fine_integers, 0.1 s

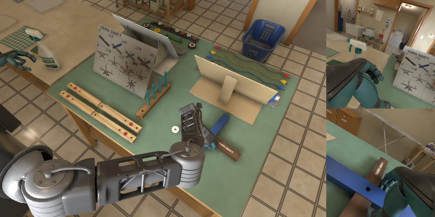R 554 -479 818, 7 -1 -100, -20 -98 0, 53, tips 14 13 124, 23 80 126, 6 80 125, -10 42 58. L 415 461 1031, 39 -67 -64, -87 -50 -1, 52, tips 15 -13 125, 24 -80 126, 6 -80 125, -10 -40 66. Base. Camera 60 -511 1751, 50 28 -82, 48 -87 0
55436,-47905,81809,31175,-3106,1082,5257,1431,1262,12401,2308,8025,12559,643,8013,12486,-994,4196,5767,41543,46131,103143,21753,-12643,10319,5197,1529,-1333,12456,2373,-8020,12565,618,-8040,12542,-977,-4046,6584,0,0,0

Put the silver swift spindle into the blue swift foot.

55435,-47927,81829,31174,-3105,1087,5342,1538,1193,12442,2382,8074,12577,643,8045,12514,-994,4096,6267,41542,46122,103148,21753,-12644,10317,5208,1546,-1355,12456,2375,-8001,12564,619,-8003,12549,-975,-4046,6594,0,1,-2
